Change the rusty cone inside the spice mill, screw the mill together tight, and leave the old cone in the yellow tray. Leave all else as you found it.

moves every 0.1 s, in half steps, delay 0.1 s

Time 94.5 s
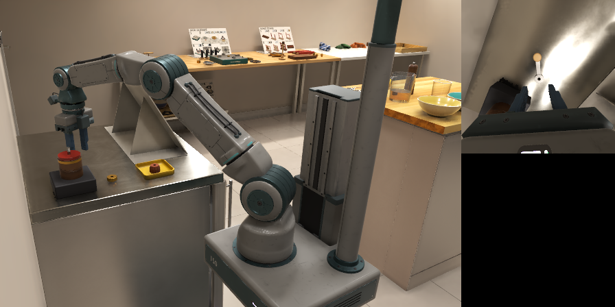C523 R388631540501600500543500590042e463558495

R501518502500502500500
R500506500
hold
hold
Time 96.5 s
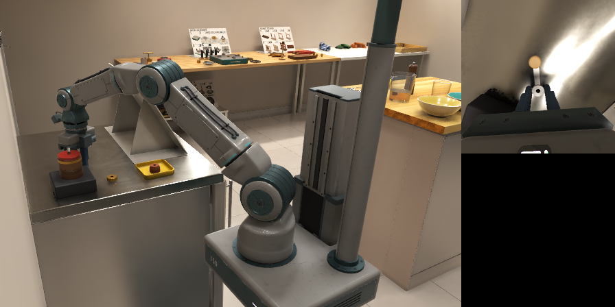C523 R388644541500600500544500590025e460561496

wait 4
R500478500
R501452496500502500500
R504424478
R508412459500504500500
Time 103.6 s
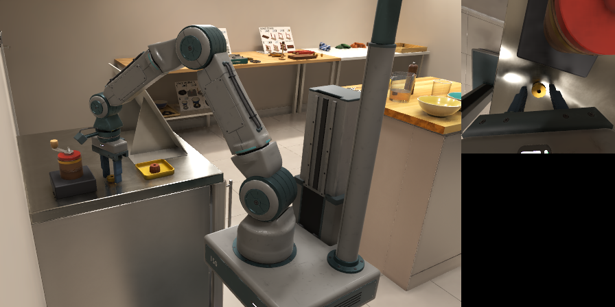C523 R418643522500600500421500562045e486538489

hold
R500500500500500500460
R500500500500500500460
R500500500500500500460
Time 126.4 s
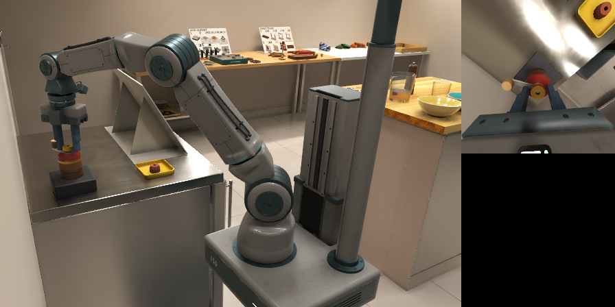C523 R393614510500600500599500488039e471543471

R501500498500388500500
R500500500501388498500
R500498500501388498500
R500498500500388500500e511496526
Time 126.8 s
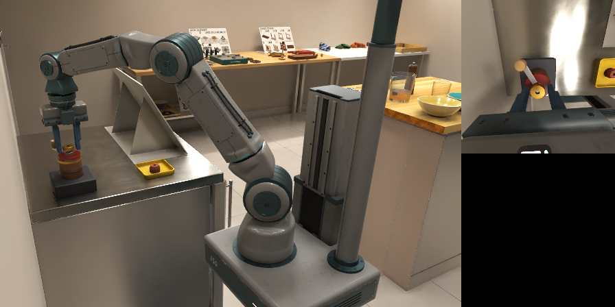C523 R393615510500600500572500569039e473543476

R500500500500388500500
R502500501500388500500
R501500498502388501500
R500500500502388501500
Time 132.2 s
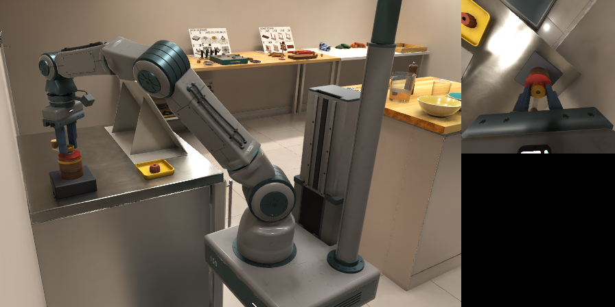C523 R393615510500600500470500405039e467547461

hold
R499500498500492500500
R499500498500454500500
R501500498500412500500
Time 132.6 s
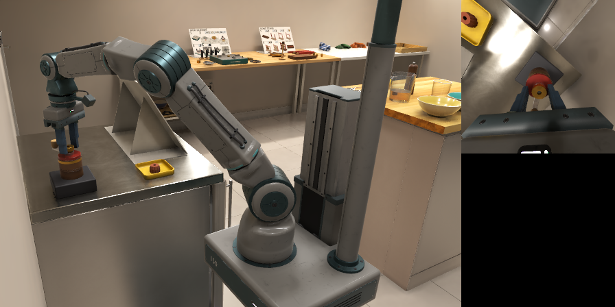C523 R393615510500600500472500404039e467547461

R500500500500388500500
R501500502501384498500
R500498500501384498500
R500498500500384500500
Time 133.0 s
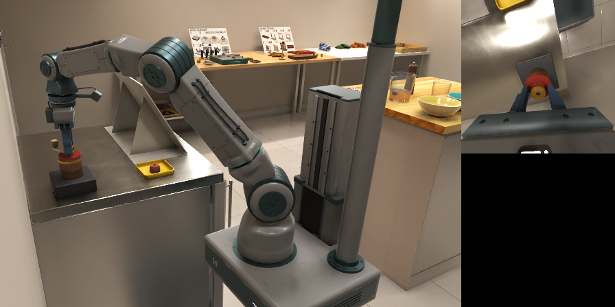C523 R393615510500600500549500413039e469545466

R500500500500382500500
R500500500500382500500
R500500500500382500500e513492527
R500498500500384500500
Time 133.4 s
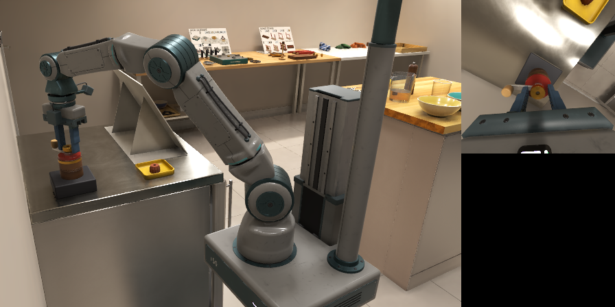C523 R393615510500600500597500477039e471543471

R500500500500384500500
R499500498502384501500
R501500498502382501500
R502498501500382500500
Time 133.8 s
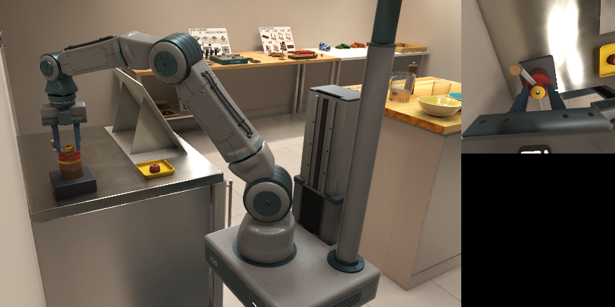C523 R393615510500600500583500555039e474542475

R499500502501384498500
R500500500501384498500
R501500498502382501500
R500498500502382501500
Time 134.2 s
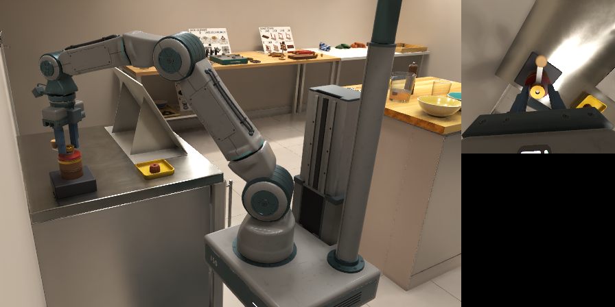C523 R393615510500600500526500597039e474542478

R500500500500384500500
R500502500501384498500
R500500500502384499500
R500498500502382501500
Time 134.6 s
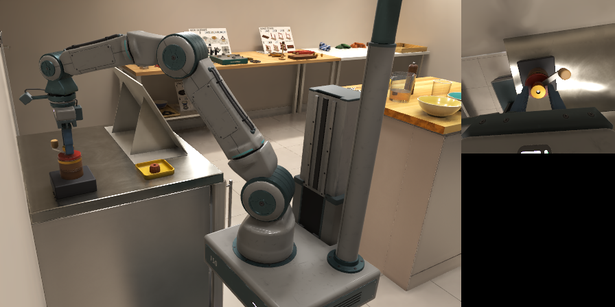C523 R393615510500600500438500579039e476542483

R500500500500382500500
R499500502500390500500
R500500500500430500500
R501498498500472500500
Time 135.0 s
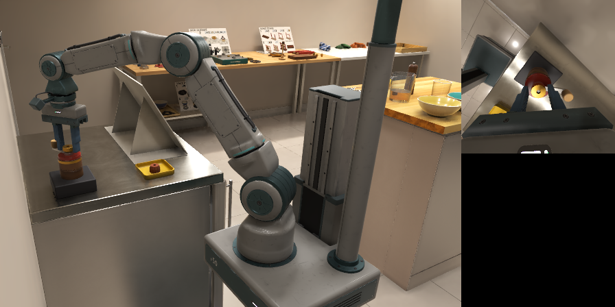C523 R393615510500600500401500512039e477542487

R501500498
R500500500500500500461e502502507
hold
hold
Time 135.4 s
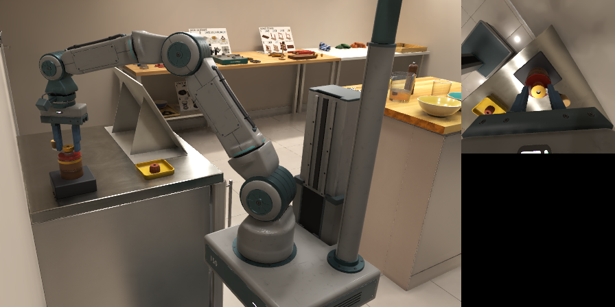C523 R393615510500600500400500507028e477543487

hold
hold
hold
R502500501500546500500
R502500501500592500500
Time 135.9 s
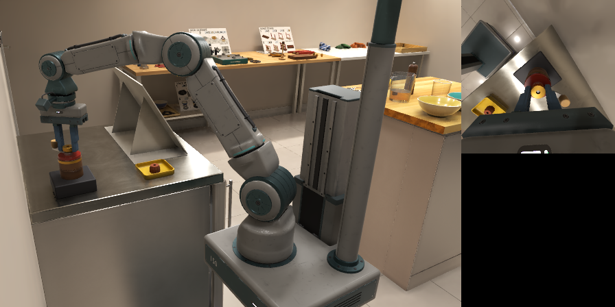C523 R393615510500600500401500517028e477543487

R502500501500616500500
R502500501500618500500
R502500501500620500500
R502500501498620501500
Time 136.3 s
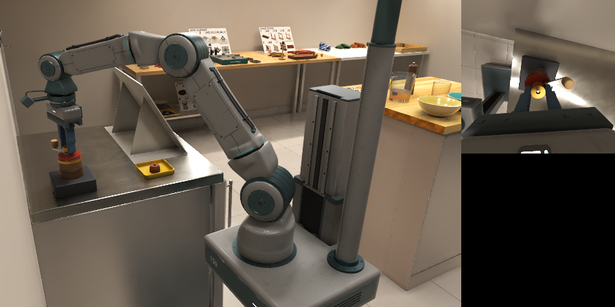C523 R393615510500600500436500577028e476542484

R502500501498620501500
R502500501499618502500
R502500501500618500500
R502500501498620499500
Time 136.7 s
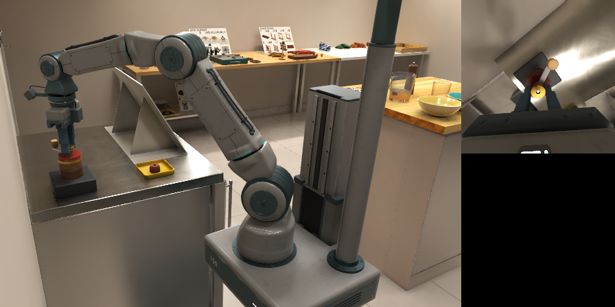C523 R393615510500600500514500599028e475542479

R502500501498620499500
R502500501498618501500
R502500501498618501500
R502500501498620501500
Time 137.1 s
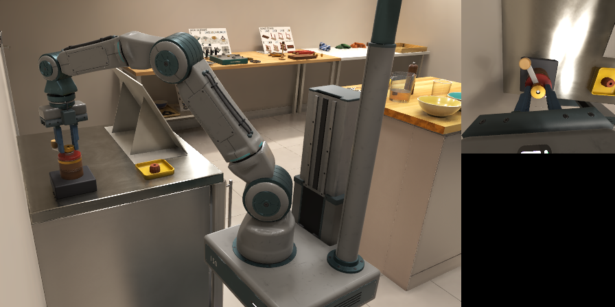C523 R393615510500600500588500548028e473543474

R501500502499620502500
R501500502499618502500
R501500502499618502500
R501500502499618502500
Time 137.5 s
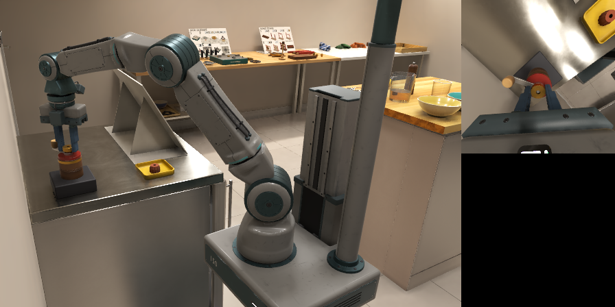C523 R393615509500600500597500478028e471544471

R501502502499620502500
R501502502499618502500e494502484
R501502502500610500500
R502502501500600500500
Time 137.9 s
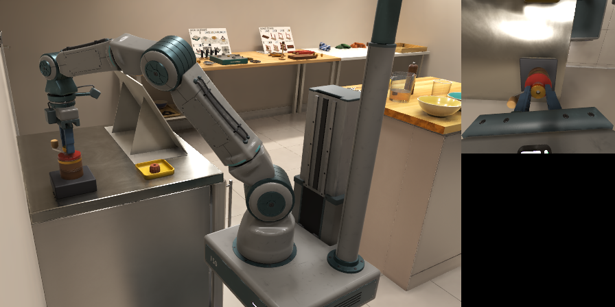C523 R393615510500600499544500410029e469545466

R500502500500590500500
R499500502500584500500
R499500502500576500500
R499500502500570500500
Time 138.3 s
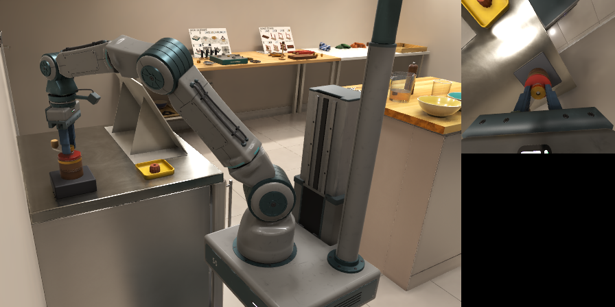C523 R393615509500600499487499401030e467546463

R499500502500546500500
hold
hold
hold
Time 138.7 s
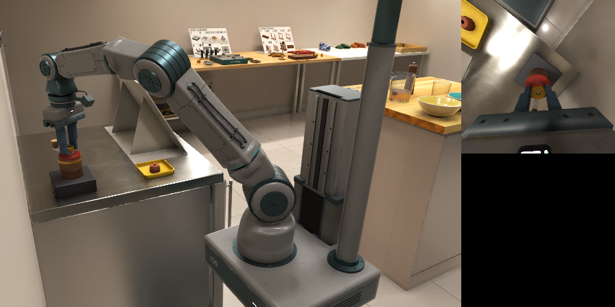C523 R393615509500600499467499405029e467546462

R499500502502500501521
hold
hold
R500500500500500500500
hold
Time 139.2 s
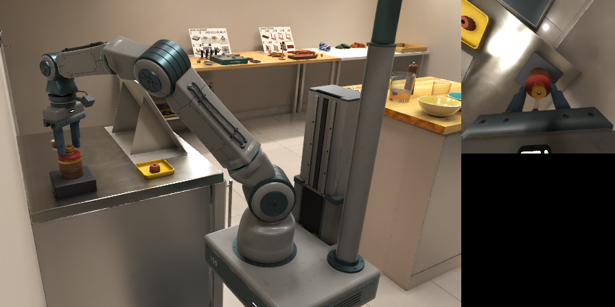C523 R393615510500600500467500406050e467546462

hold
R500480500
R501458498500496500500
R509436496500486500500
R521428492500472500500
R536426490500466500500
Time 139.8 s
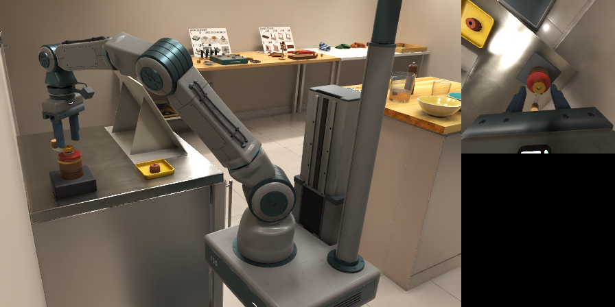C523 R393608509500600500471500404050e468545462

R546430484500464500530
R551440483501466498500
R551450483501468498500
R544468486500474500500
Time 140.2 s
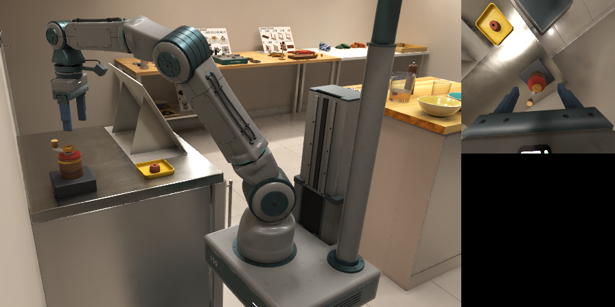C523 R402594507500600500495500400080e478538462

R537482488500482500500
R521496492500490500500
R509504496498494499500
hold
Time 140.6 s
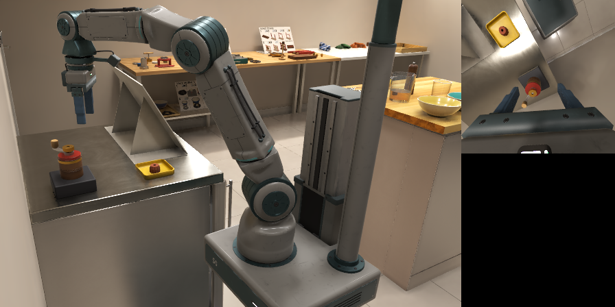C523 R409589504499600500509500400080e487533461

hold
hold
hold
hold
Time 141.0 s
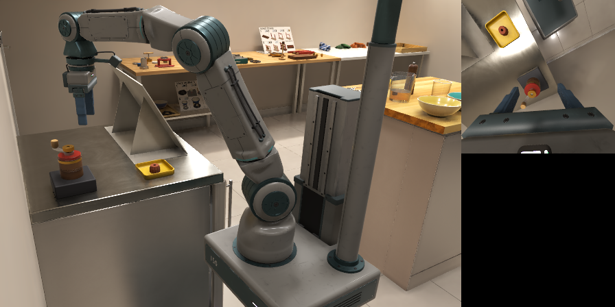C523 R410590504500600499510500400080e487533462

hold
hold
hold
hold
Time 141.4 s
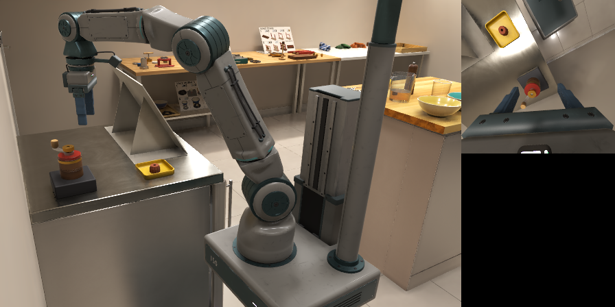C523 R409590504500600499510499400080e487533462

hold
hold
hold
hold
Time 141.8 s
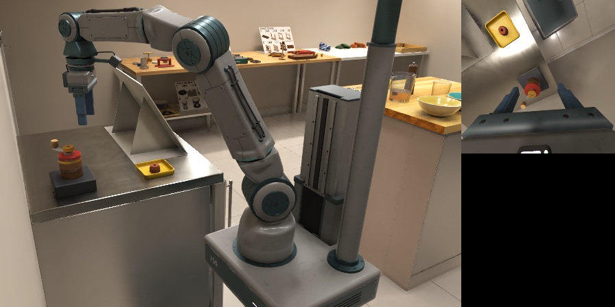C523 R409590504500600499510499400080e487533462

done
